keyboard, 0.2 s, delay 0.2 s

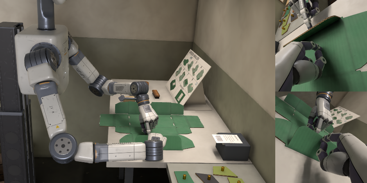R 104 727 1233, 8 86 51, 12 -52 85, 0, tips 32 78 94, 28 111 121, 5 40 64, -10 38 59, -22 38 55. L 82 735 1404, 9 100 0, -40 3 92, 0, tips 33 -78 94, 29 -111 121, 5 -40 64, -10 -37 59, -21 -37 54. Base. Camera 745, 2 35 94, 100 -5 0

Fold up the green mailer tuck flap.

R> f1 index 0 2 -1 L> index 0 1 0
